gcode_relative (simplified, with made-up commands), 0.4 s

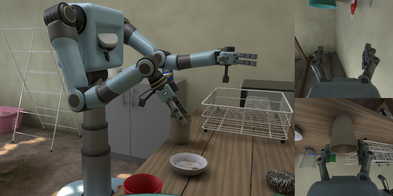R 554 -223 88, 52 21 -83, -36 93 1, 76. L 713 -87 297, 35 -94 -1, 94 35 -1, 104. Camera 774 -1041 348, -40 89 -21, 91 41 0

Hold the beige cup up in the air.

T1 G91 G1 X-0.5 Y0.4 Z25.2 A0.0 B0.0 C0.0 S71.8
